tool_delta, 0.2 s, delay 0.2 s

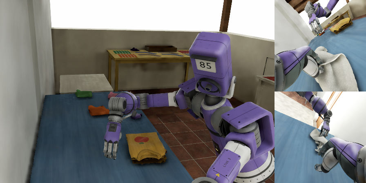R -73 628 958, 0 100 0, -16 0 -99, 32, tips 15 23 124, 21 70 126, 4 70 125, -12 71 121. L -93 723 691, -10 95 30, 29 32 -90, 2, tips 17 -43 121, 21 -60 124, 4 -60 123, -13 -59 121. Base. Camera 1560, 1 32 95, 100 -5 0

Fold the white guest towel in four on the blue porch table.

R500500500500500500499t500500500i500500500m500500500r500500500 L501503500500500500498t501483493i499514495m501505499r500503500 B500500500
